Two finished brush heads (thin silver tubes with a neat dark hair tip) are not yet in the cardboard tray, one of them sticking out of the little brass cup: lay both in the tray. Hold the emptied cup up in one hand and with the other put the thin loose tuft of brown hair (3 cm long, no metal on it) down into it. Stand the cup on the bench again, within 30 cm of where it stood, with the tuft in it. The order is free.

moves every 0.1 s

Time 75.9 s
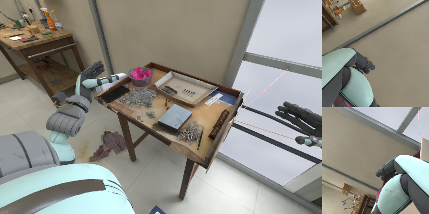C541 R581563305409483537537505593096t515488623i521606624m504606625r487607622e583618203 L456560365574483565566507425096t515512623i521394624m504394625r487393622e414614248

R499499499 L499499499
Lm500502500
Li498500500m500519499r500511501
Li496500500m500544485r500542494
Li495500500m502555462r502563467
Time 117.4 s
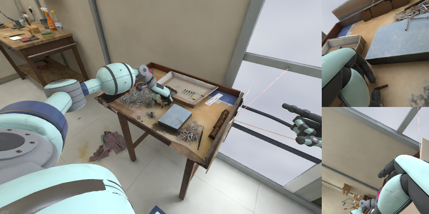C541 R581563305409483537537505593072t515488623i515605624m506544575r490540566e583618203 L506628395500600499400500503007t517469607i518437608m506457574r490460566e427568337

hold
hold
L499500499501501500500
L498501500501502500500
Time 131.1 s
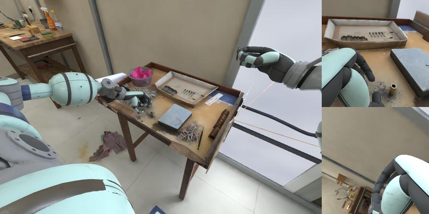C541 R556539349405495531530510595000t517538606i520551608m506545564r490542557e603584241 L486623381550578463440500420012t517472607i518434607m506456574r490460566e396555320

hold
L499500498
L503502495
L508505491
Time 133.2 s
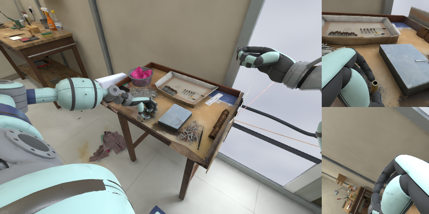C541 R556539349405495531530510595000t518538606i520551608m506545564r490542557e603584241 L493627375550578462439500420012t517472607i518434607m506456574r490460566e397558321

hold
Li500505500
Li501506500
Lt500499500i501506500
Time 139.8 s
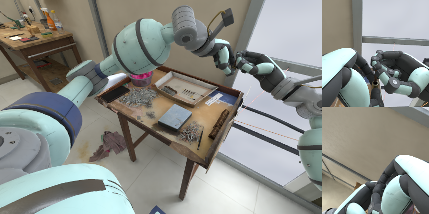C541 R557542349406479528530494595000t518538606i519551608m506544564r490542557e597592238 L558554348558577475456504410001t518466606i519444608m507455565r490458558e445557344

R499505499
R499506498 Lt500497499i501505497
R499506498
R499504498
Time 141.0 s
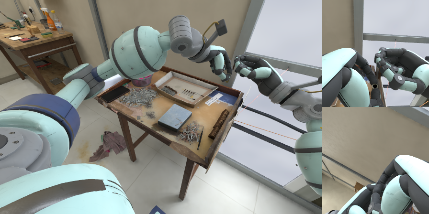C541 R557545349406480528530494595000t518538606i519551608m506544564r490542557e596594238 L556560349558577475456504410001t517466607i520445608m507455565r490458558e442559343

L472526510500502500500
L464529513500502500500
L458532516499503501500
L454534517499504501500
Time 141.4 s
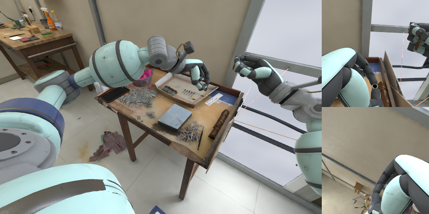C541 R557545349406480528530494595000t518538606i519551608m506544564r490542557e596594238 L543571354557578473453504412001t517466607i520445608m507455565r490458558e424561338

L452536518499505500500
L452536519499504500500
L452536519499504501500
L453535518499504501500
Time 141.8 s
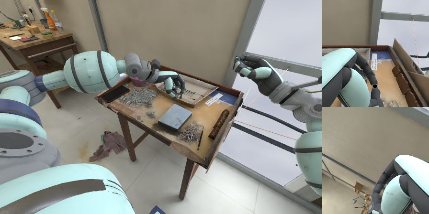C541 R557545349406480528530494595000t518538606i519551608m506544564r490542557e596594238 L521588363554578468447502415001t517466607i520445608m507455565r490458558e405556328

L453535518499504500500
L453535518500504500500
L453536518500505501500
L455537516500505501500
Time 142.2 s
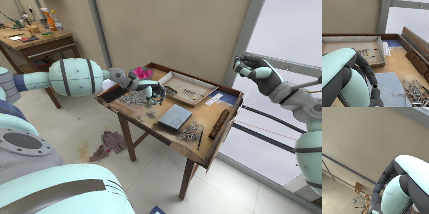C541 R557545349406480528530494595000t518538606i519551608m506544564r490542557e596594238 L504601371552578465443501418001t517466607i520445608m507455565r490458558e396549322

L465538512
L475539507500502500500
L487537503500502500500e511525506
L494531500
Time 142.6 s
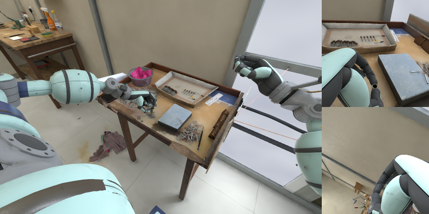C541 R557545349406480528530494595000t518538606i519551608m506544564r490542557e596594238 L493619375550578462440500420001t517466607i520445608m507455565r490458558e395552321

L498522499
L498515498t502497498i500504498
L498507498
hold
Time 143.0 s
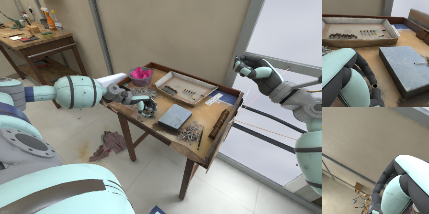C541 R557545349406480528530494595000t518538606i519551608m506544564r490542557e596594238 L493625375550578462439500420001t519466607i519445608m507455565r490458558e397556321

hold
hold
Lt500498499i500502499
Lt499500500i500501500
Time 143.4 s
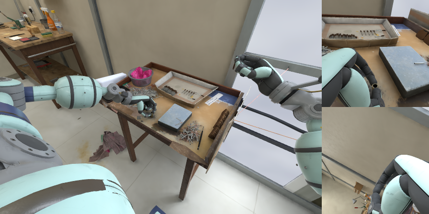C541 R557545349406480528530494595000t518538606i519551608m506544564r490542557e596594238 L493625375550578462439500420001t519466607i519445608m507455565r490458558e397556321

Lt500501500i500499500
L499499499
Lt500501500i500499500
Lt500502500i500499500
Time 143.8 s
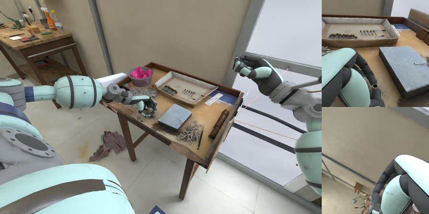C541 R557545349406480528530494595000t518538606i519551608m506544564r490542557e596594238 L493625375550578462439500420004t519468607i519443608m507455565r490458558e397556321

Lt500506500i499494499
Li499493499m500501504r500501504
Lt499502500m500500506r500501505
Lt499498500m500500506r500501506
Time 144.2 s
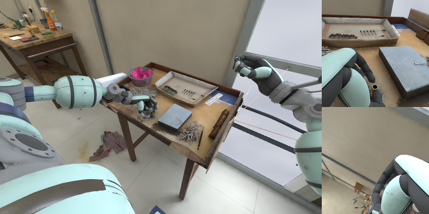C541 R557545349406480528530494595000t518538606i519551608m506544564r490542557e596594238 L493625375550578462439500420012t518472607i518436607m507456569r490459562e397556321

L498501498m500500505r500501505
L499503498m500501504
L499505498
L499505499
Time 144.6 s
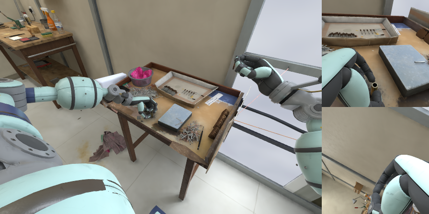C541 R557545349406480528530494595000t518538606i519551608m506544564r490542557e596594238 L493626375550578462439500420009t518470607i518436608m507457574r490460566e397557321

L499503499
hold
L498500498
hold
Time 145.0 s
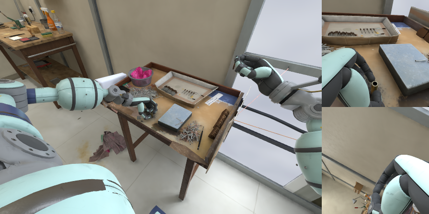C541 R557545349406480528530494595000t518538606i519551608m506544564r490542557e596594238 L493627375550578462439500420009t518470607i518436608m507457574r490460566e397558321

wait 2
Lt500499499i500501500
Lt500495499i501505500
Lt500496500
Lt500496500i501505500
Li500505500
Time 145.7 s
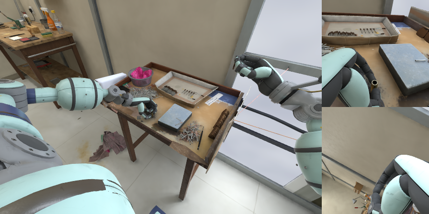C541 R557545349406480528530494595000t518538606i519551608m506544564r490542557e596594238 L493627375550578462439500420003t518466606i519441608m507457574r490460566e397558321

Li500505500
Lt500503500i499500500
Lt500500498i500501498m500500499r500500499
Rt499503498 Lt500498498i500502498m500500497r500500497
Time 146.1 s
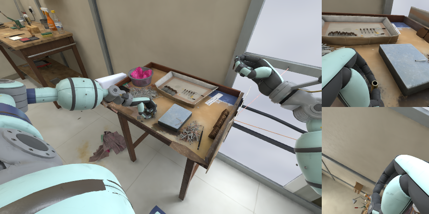C541 R557545349406480528530494595000t518538606i519551608m506544564r490542557e596594238 L493627375550578462439500420003t518467606i518443608m507457574r490460566e397558321

Lt500496499i501504499
Lm500500497r500500497
Lm500500497r500500497
Lt500496499i500504498m500500497
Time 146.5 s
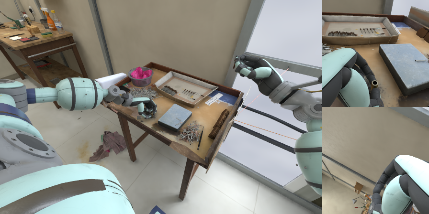C541 R557545349406480528530494595000t517538606i519551608m506544564r490542557e596594238 L493627375550578462439500420001t518466606i519444608m507457570r490460562e397558321

L499498499m500500497r500500497
L499492499m500500497r500499498
L498484499
L498473499m500499498r500499499
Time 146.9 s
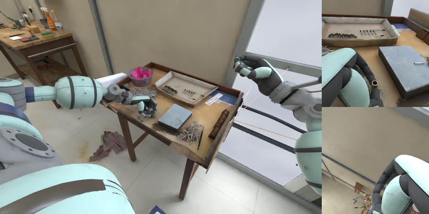C541 R557545349406480528530494595000t517538606i519551608m506544564r490542557e596594238 L494625375550578462440500420000t517466606i519444608m507457567r490459559e397556321

L501464498
L514458493500499499500m500499498r500499499
L528457487500498499500
L541459482501497500500
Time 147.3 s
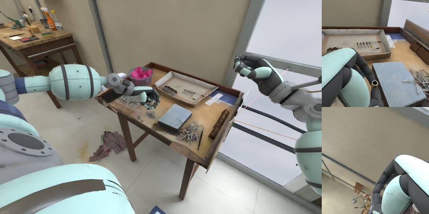C541 R557545349406480528530494595000t517538606i519551608m506544564r490542557e596594238 L500608372551578463441501420001t517466606i519444608m507455564r490458558e395550321

L547460480501496500500
L550461479501495499500
L550461479501495499500
L550461478501495499500
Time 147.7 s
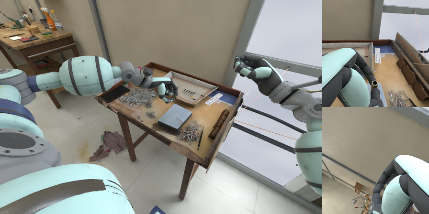C541 R557545349406479528530494595000t517538606i519551608m506544564r490542557e596594238 L520592364553578467445502416001t517466606i519444608m507455564r490458558e402554327

L550461478501495499500e547523527
L550462478501496499500e554519528
L550462479501496499500
L546463480501496499500
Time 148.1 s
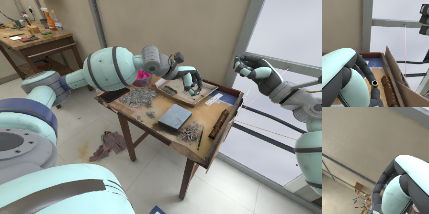C541 R557545349406480528530494595000t517538606i519551608m506544564r490542557e596594238 L541576355556578472451504413001t517466606i519444608m507455564r490458558e421561336

L541463482501497499500
L532467485
L523471488500499500500
L515477492
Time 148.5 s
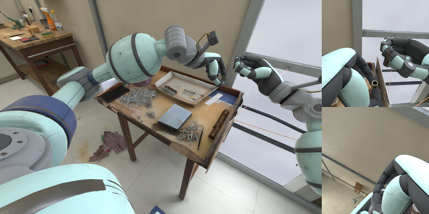C541 R557545349406479528530494595000t517538606i519551608m506544564r490542557e596594238 L555564350557578474453505412001t517466606i519444608m507455564r490458558e439560343

L509483494
L504491497
hold
hold
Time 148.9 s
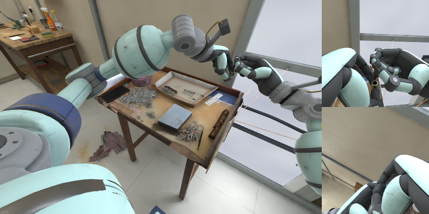C541 R557545349406480528530494595000t517538606i519551608m506544564r490542557e596594238 L559558348557578474454505412001t517466606i519444608m507455564r490458558e444559344

hold
R499499498500500502500
R499499497499500504500
R499500497499500504500
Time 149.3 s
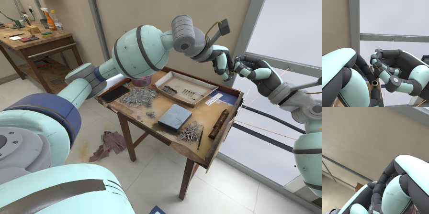C541 R557545349407476528530496595000t517538606i519551608m506544564r490542557e596595237 L558558348557578474454505412001t517466606i519444608m507455564r490458558e444559344

R499500498499501503500
R498501498
R498501498500500501500
R499501498
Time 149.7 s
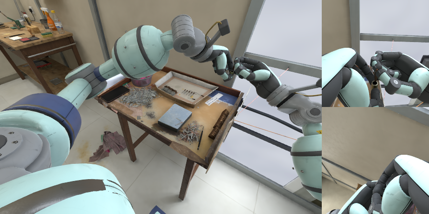C541 R557546349408474528530497595000t517538606i519551608m506544564r490542557e595596237 L558558348557578474454505412001t517466606i519444608m507455564r490458558e444559344

hold
R499500499
hold
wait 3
R500499498
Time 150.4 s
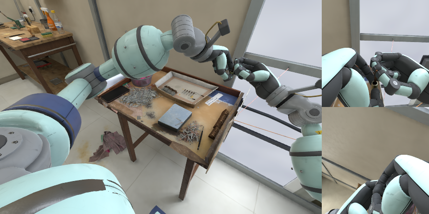C541 R557547349408474528530497595000t517538606i519551608m506544564r490542557e594597237 L558558348557578474454505412001t517466606i519444608m507455564r490458558e444559344

R500500498
R499501499
R499501499
R499501499
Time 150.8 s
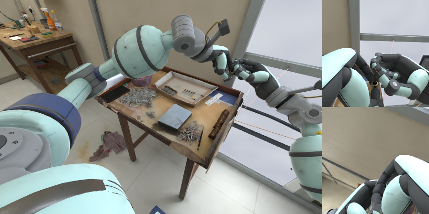C541 R557547349408474528530497595000t517538606i519551608m506544564r490542557e594597237 L558558348557578474454505412001t517466606i519444608m507455564r490458558e444559344

R499501498
R499501498 Lt502496498
R499501498
R499502499
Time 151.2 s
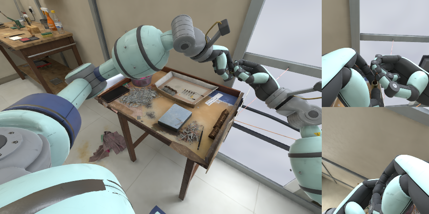C541 R557548349408474528530497595000t517538606i519551608m506544564r490542557e594597236 L558558348557578474454505412001t518466606i519444608m507455564r490458558e444559344

R499502499
R499502498
R498501498
hold
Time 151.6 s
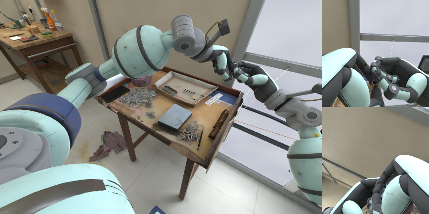C541 R557550349408474528530497595000t517538606i519551608m506544564r490542557e593598236 L558558348557578474454505412001t519466606i519444608m507455564r490458558e444559344

hold
hold
Rt501502500i501498499
Rt501500500i500499500
Rt500499500i500501500
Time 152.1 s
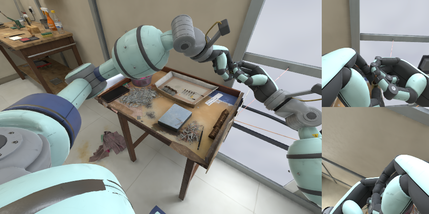C541 R557550349408474528530497595000t517538606i519551608m506544564r490542557e593598236 L558558348557578474454505412001t519466606i519444608m507455564r490458558e444559344

hold
Rt500498500i500502500
Rt500495500i499507500m500501503r500499504
Rt500492502i498510500m500500504r500499505
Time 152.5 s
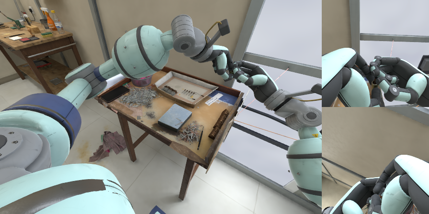C541 R557550349408474528530497595001t517535606i519556608m506545565r490542559e593598236 L558558348557578474454505412001t519466606i519444608m507455564r490458558e444559344

Rt500494501i499508500r500499506 Lt499496499
Rt500498500m500497505r500499505
Rm500498505
R502498498
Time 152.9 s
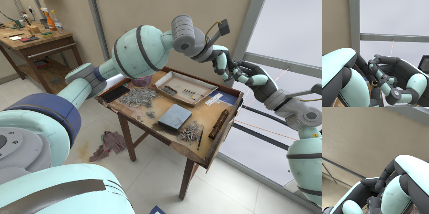C541 R557550349408474528530497595007t517531607i518562608m506542571r490540565e593598236 L558558348557578474454505412001t518466606i519444608m507455564r490458558e444559344

R507496496m500500503r500500501
R513495494m500501502
R519494492
R527492491m500501501 L497502499
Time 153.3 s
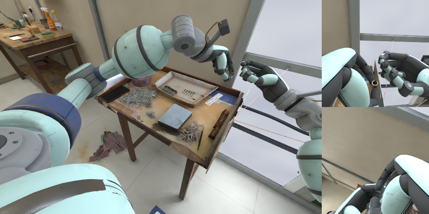C541 R563548347408474528530497595007t517531607i518562608m506543574r490540566e595597235 L558558348557578474454505412001t518466606i519444608m507455564r490458558e444559344

R534491489 L492508501
R538491487 L485515505
R539490487 L478522508
R537490488 L469527512500502500500
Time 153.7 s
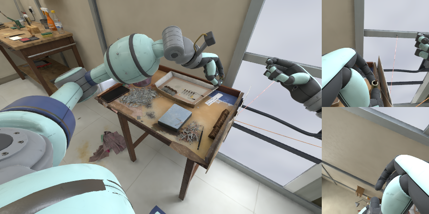C541 R580545342408474529530497595007t517531607i518562608m506543574r490540566e601595231 L552566351557578474453505412001t518466606i519444608m507455564r490458558e436561342

R532492489 L461532514499503500500e459502486
R525494491 L455535517499503501500
R518495493 L451537518499503501500
R511496495 L449538519499504500500
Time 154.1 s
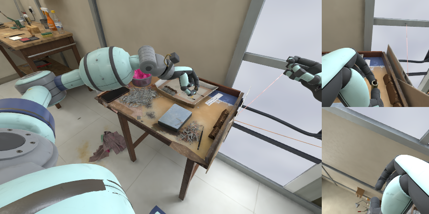C541 R590543339408474528530497595007t517531607i518562608m506543574r490540566e605592229 L533581358555578470449503414001t518466606i519444608m507455564r490458558e415559334

R504498497 L448539520499504500500
L449538520499504501500
L450538519499504501500
L450538519499504500500
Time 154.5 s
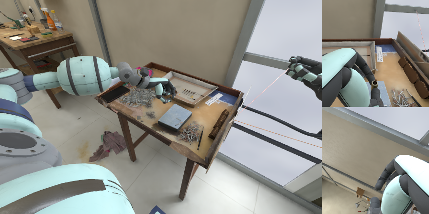C541 R590543339408474528530497595007t517531607i518562608m506543574r490540566e605592229 L512597367552578466444501417001t518466606i519444608m507455564r490458558e399552325

L450539519499504500500
L455540516500504501500
L464542512
L475542507500502500500
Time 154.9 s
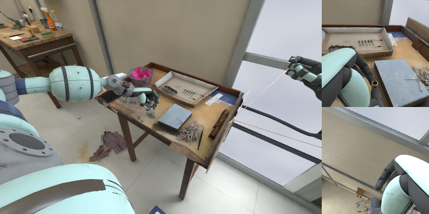C541 R590543339408474528530497595007t517531607i518562608m506543574r490540566e605592229 L495615374550578463441500419001t518466606i519444608m507455564r490458558e395550321

L487538503
L495530500500501500500
L498520498
L499511498
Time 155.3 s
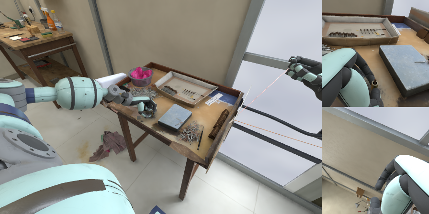C541 R590543339408474528530497595007t517531607i518562608m506543574r490540566e605592229 L493626375550578462440500420001t518466606i519444608m507455564r490458558e397557321

L499504498
hold
hold
hold
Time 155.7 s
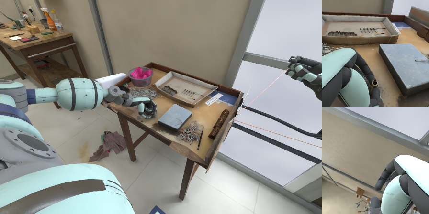C541 R590543339408474528530497595007t517531607i518562608m506543574r490540566e605592229 L494627375550578463440500420001t518466606i519444608m507455564r490458558e397558321

Lt500498499i500502499
Lt500500501i500501500
Lt500501500i500499500
Lt500501500
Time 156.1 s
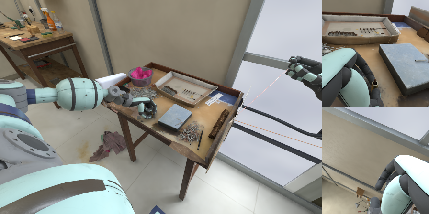C541 R590543339408474528530497595007t517531607i518562608m506543574r490540566e605592229 L494627375550578463440500420003t517467607i518443608m507455564r490458558e397558321

Li500498500
Lt500502500
Lt500506501i499495500m500500501
Lt500508500i499491500m500501505r500501504
Lt500505500m500500506r500501505
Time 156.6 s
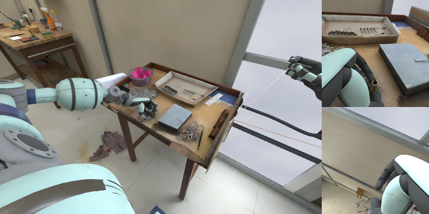C541 R590543339408474528530497595007t517531607i518562608m506543574r490540566e605592229 L494627375550578462440500420011t517472607i518437608m507456566r490458558e397558321

Lt500501499m500500506r500501506
Lm499500505r500501505
hold
L496498501m500501503
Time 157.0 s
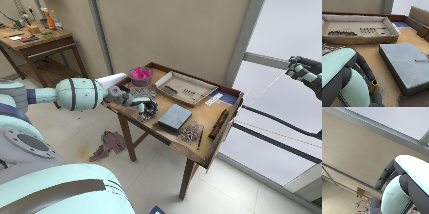C541 R590543339408474528530497595007t517531607i518562608m506543574r490540566e605592229 L494627375550578462440500420014t518473606i517433608m506456573r490460565e397558321

L492496504
L487491507m500500501
L483483509
L483472509504498500500
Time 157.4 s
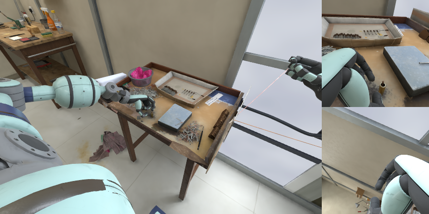C541 R590543339408474528530497595007t517531607i518562608m506543574r490540566e605592229 L490624378550578462440500420014t518473606i517433608m506457574r490460566e396556321

L484462507510494501500
L488462503513492502500
L492471500511492502500
L495480499509494502500
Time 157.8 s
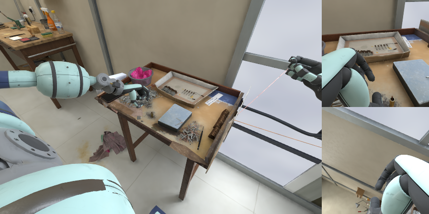C541 R590542339408474528530497595007t517531607i518562608m506543574r490540566e605592229 L485610381550584479448511415014t517473606i517433608m506456574r490460566e391541317

L496483500508494501500
L496483500508494501500
L496483498508495501500
L497485497507496501500
